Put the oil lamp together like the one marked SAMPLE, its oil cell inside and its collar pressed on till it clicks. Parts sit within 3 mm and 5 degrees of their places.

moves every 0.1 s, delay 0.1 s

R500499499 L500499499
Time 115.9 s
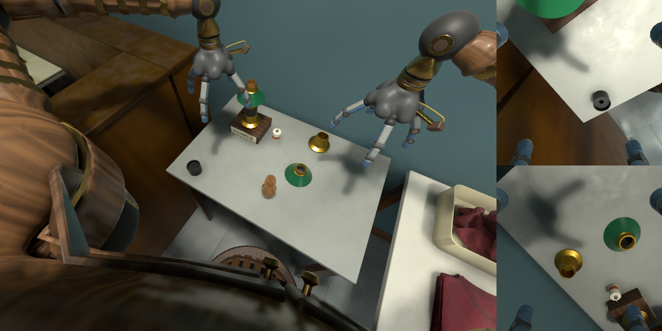C560 R594620351500600500406500535195t500390679i609500679m500609679r391500679e663561273 L474621394500600500594500465195t500610679i610500679m500390679r390500679e380535351

R497502502500499500500t500506500i494500500m500494500r506500500 L498495499
R491506506500498500500t500512500i489500500m500489500r511500500 L495488500500499500500
R482511514500495500500t500511500i489500500m500489500r511500500 L485479502501496500500
R473517522500492500500t500508500i489500500m500489500r511500500 L473473505501494500500
R466521527501489500500t500505500i489500500m500489500r511500500e477511537 L462472506501492500500
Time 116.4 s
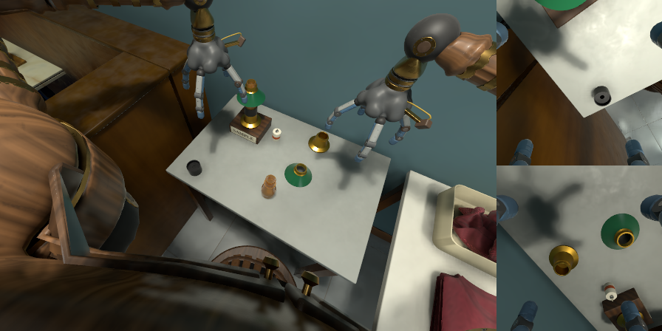C560 R587625358500600499404500528173t500403679i596500679m500596679r404500679e657564282 L468613396500600501595500470195t500610679i610500679m500390679r390500679e375531346

R464523530501487500500t500505500i489500500m500489500r511500500e474509538 L456473506501490500500
R464523531501487500500t500506500i489500500m500489500r511500500 L453475505501490500500
R464524531501487500500t500507500i489500500m500489500r511500500 L453476503502490500500
R464523530501488500500t500508500i489500500m500489500r511500500 L453478502502489500500
R465523529501490500500t500509500i489500500m500489500r511500500e466510534 L453479500502489501500
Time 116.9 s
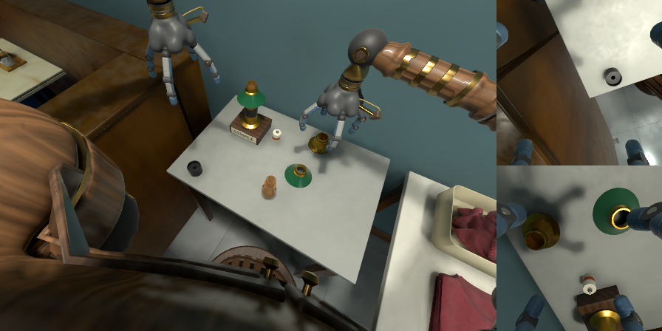C560 R569638373500600499400500506148t500413679i580500679m500580679r420500679e646570298 L446602399500600504599500487195t500610679i610500679m500390679r390500679e365526332

R465524530502492500500t500509500i489500500m500489500r511500500e465509532 L452480497502490501500
R465524530502492500500t500509500i488500500m500488500r512500500e463512530 L452480496502490501500e480508471
R465525529502493500500t500509500i488500500m500488500r512500500e462513528 L451481494502489501500e479515474
R465527529502494500500t500509500i488500500m500488500r512500500e460514526 L451484492502489501500e483508472
R467528528502493500500t500510500i488500500m500488500r512500500e460515523 L452484490502489501500e486499469
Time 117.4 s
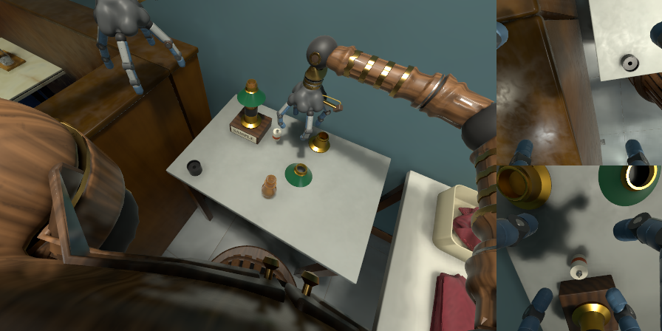C560 R548652392500600499401500489112t500429679i561500679m500561679r439500679e622575318 L416590397499600508600500509195t500610679i610500679m500390679r390500679e352526309

R469529526501493501500t500512500i487500500m500487500r513500500e460514520 L453483488503489502500
R475529521501494501500t500512500i494500500m500494500r506500500e464515516 L454483486503490502500
R481527516502495500500t500513500i494500500m500495500r506500500 L456484485502490502500e490501470
R488522510502496500500i498500499m500498499r502500499 L464488486502492501500e490514481
R495515505502497500500t500509497i484500495m500484495r516500495 L475492490501494501500e492517491
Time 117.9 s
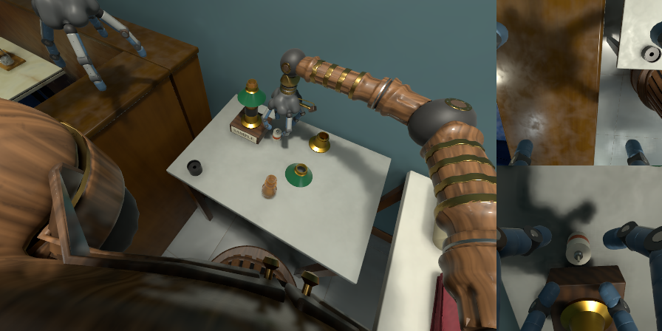C560 R536666402500600499402500479084t500446679i549500679m500550679r451500679e607582325 L393582391495599512596501527195t500610679i610500679m500390679r390500679e347525293

R499509501502498500500t500503500i499500500m500498500r501500500 L487496494
Rt500507498i493500498m500493498r507500498 L497497498500499501500
Rt500516496i483500494m500483494r517500494
Rt500500501i505500501m500505501r495500501
R501499499500500500500
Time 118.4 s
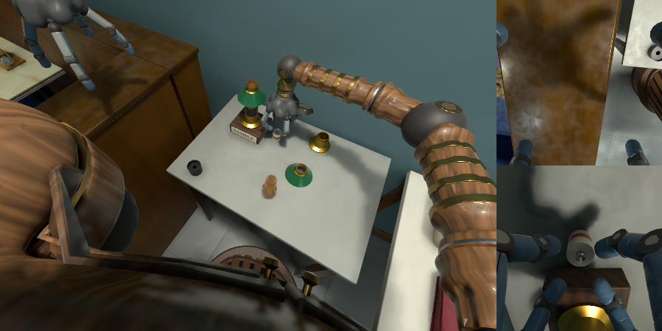C560 R535670403500600500403500477052t500461676i533500674m500533674r467500674e604584326 L388581390494599512595502530195t500610679i610500679m500390679r390500679e344529289

L500499498
hold
Rt500499500 L501498497
L501498496
hold
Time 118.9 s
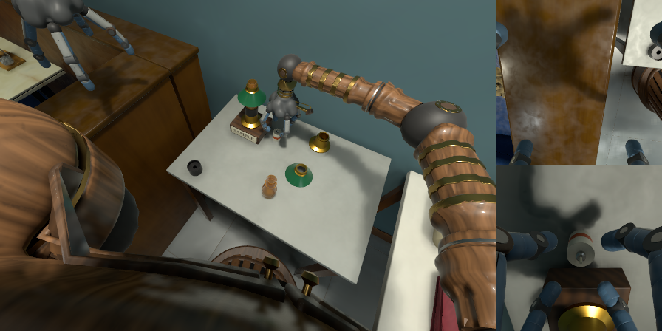C560 R535670403500600500403500477075t500452679i547500678m500547678r452500678e604584326 L388581389494599512595502530195t500610679i610500679m500390679r390500679e344529289

hold
R500500499t500501500
R499510499t500507500i495500501m500495501r505500501
R499520498t500512500i489500501m500489501r511500501
R500519498t500512500i488500500m500488500r512500500
R501512498t500512499i487500499m500487499r513500499
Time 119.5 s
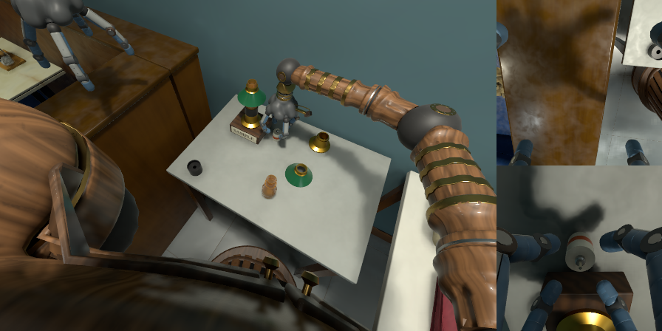C560 R535675403500600500403500476064t500459679i543500679m500543679r457500679e603587326 L388581389494599512595502530195t500610679i610500679m500390679r390500679e344529289

R501506498t500512500i487500500m500487500r513500500
R501501499t500510500i488500500m500488500r512500500
Rt500504498i494500497m500494497r506500497
Rt500508495i487500493m500486493r512500493
Rt500513493i481500489m500481489r517500490
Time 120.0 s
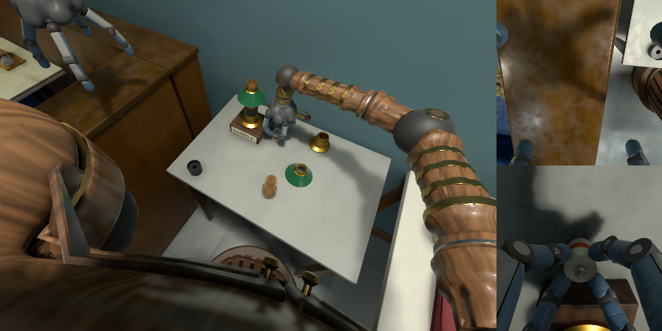C560 R535678403500600500403500477035t500474679i528500680m500528680r473500679e602589325 L388581389494599512595502530195t500610679i610500679m500390679r390500679e344529289

Rt500510496i486500493m501485493r513500494
Rr512500495
hold
R501498498
R501497497
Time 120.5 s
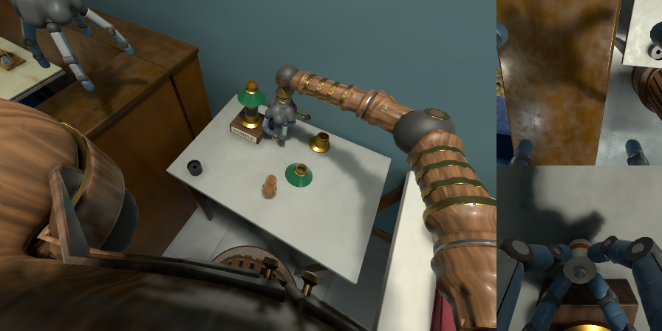C560 R535678403500600500403500477033t500475678i527500678m500527678r474500678e602589325 L388581389494599512595502530195t500610679i610500679m500390679r390500679e344529289

hold
hold
hold
R501492499
R503483498
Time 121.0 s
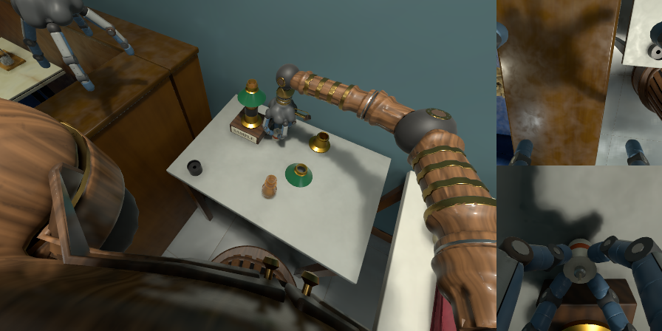C560 R535678403500600500403500477033t500475678i527500678m500527678r474500678e603589325 L388581389494599512595502530195t500610679i610500679m500390679r390500679e344529289

R513473496500501500500e511486499
R524467494500502501500e520482496
R536466493500503501500t500511495i486500494m501485493r513500494e529482490
R543469491500503500500t500512494i483500492m501483492r515500493
R547472490499503500500t500513493i481500491m501480490r517500491
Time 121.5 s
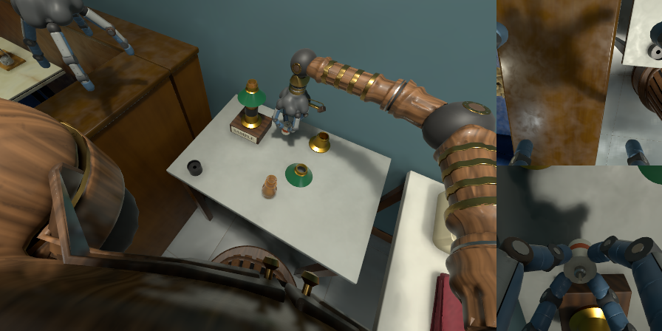C560 R547662401500600501402500480033t500475678i527500678m500527678r474500678e613581322 L388581389494599512595502530195t500610679i610500679m500390679r390500679e344529289

R548475490499503500500t500514492i480500489m501479489r518500490
R550479490499503500500i480500490r518500491e529489482
R550484490499503500500e527489482
R548493490499503500500e524494482
R543503491499503500500t500509496i487499494m501486493r511500495
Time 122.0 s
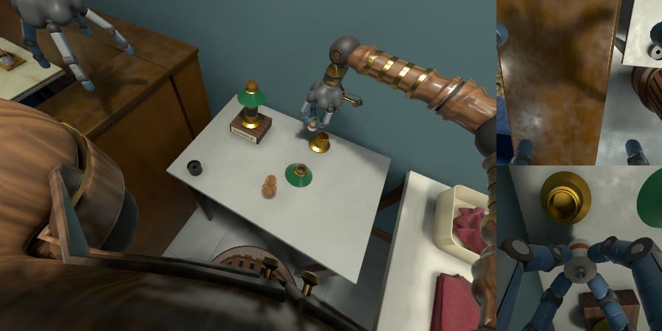C560 R573652396500600500401500485032t500475678i527500678m500527678r474500678e632575311 L388581389494599512595502530195t500610679i610500679m500390679r390500679e344529289

R533511493500503500500
R521516495500503500500
R510515497t500511495i485500493m501485493r512500494
R503511499500501499500t500510495i486500493m501486493r511500495
R500505499
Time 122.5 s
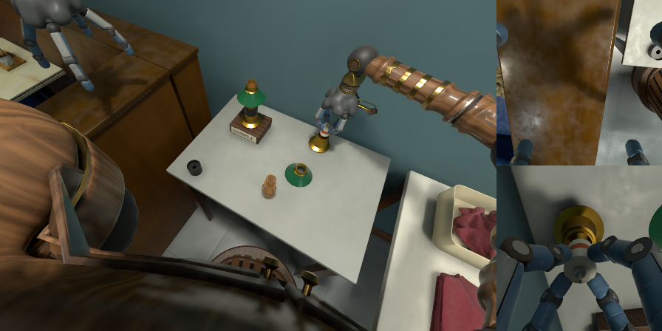C560 R585658394499600500401499490033t500475678i527500678m500527678r474500678e639578304 L388581389494599512595502530195t500610679i610500679m500390679r390500679e344529289

hold
hold
R501499498
hold
hold
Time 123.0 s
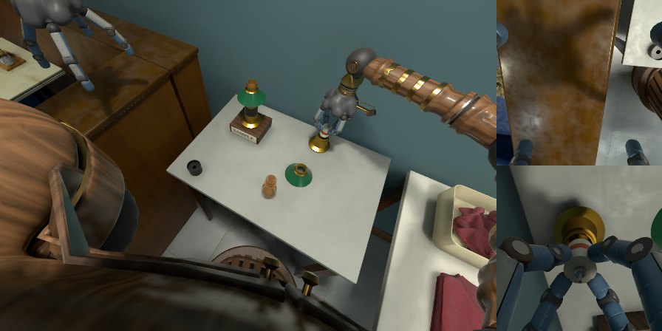C560 R585659394500600500400500490033t500475678i527500678m500527678r474500678e639579304 L388581389494599512595502530195t500610679i610500679m500390679r390500679e344529289

R500500499
R501503499500500499500
R501504499
R501505498
R501505498
R501505498
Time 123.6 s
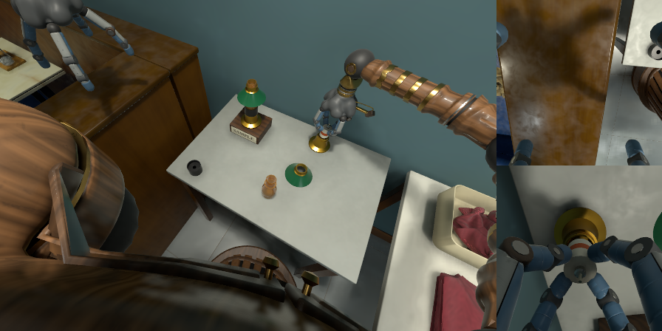C560 R586661394501600500400501490033t500475678i527500678m500527678r474500678e638580305 L388581389494599512595502530195t500610679i610500679m500390679r390500679e344529289

R501504499
R500505499e497500503
R500505499
R501504499
R501504498
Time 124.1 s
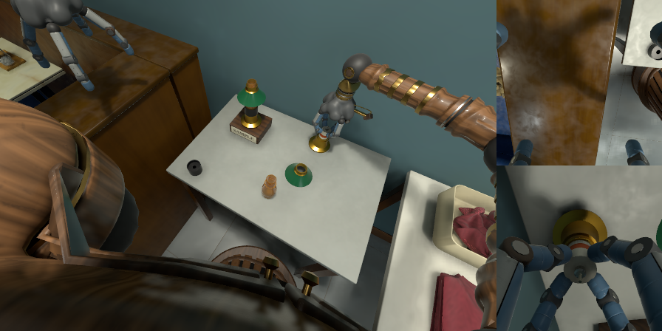C560 R586664394501600500400501490033t500475678i527500678m500527678r474500678e638580305 L388581389494599512595502530195t500610679i610500679m500390679r390500679e344529289

R501505498
R501505499
R501505499
R500504499
R500504498
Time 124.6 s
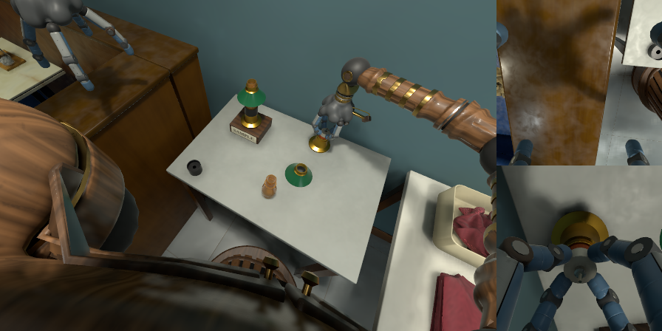C560 R586667394501600500400501490033t500475678i527500678m500527678r474500678e638582305 L388581389494599512595502530195t500610679i610500679m500390679r390500679e344529289

R501505498
R501505499
R500505499t500511494m502486493r510499495
R500504498
R501502498
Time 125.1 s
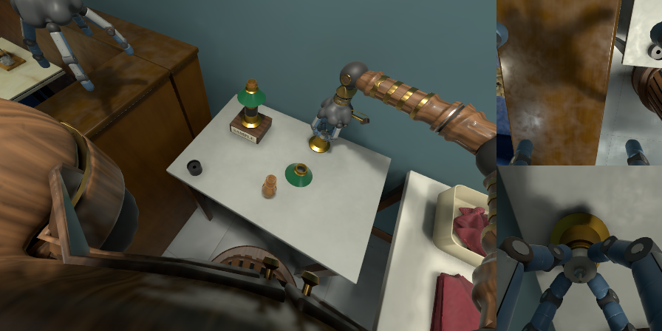C560 R586670394501600500400501490033t500475678i527500678m500527678r474500678e637584305 L388581389494599512595502530195t500610679i610500679m500390679r390500679e344529289

Rt500511494m502484493r511499495
Rt500513493i483500491m502482491r514499493
Rt500514493i481500491m502480490r516499493
Rt500511494i485500492m501484492r513499494
R500499499t500504498i495500498m500494498r504500498
Rt500499500i501500500m500501500r499500500
Rt500499500i501500500m500501500r498500500
